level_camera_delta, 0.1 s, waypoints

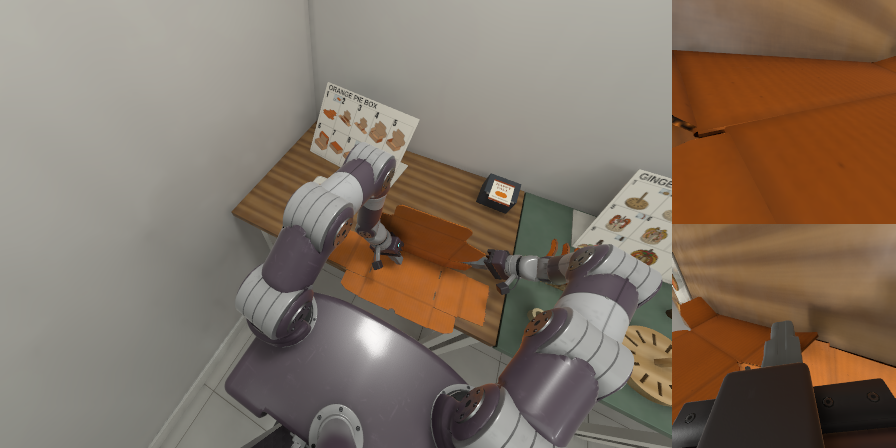R 442 791 353, -57 70 42, 64 71 -30, 0. L 219 823 376, 56 82 -13, 73 -56 -38, 0. Base. Camera 840, 0 84 54, 100 0 0

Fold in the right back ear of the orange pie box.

R502508485504505496500 L500504500501501500501 B500500500
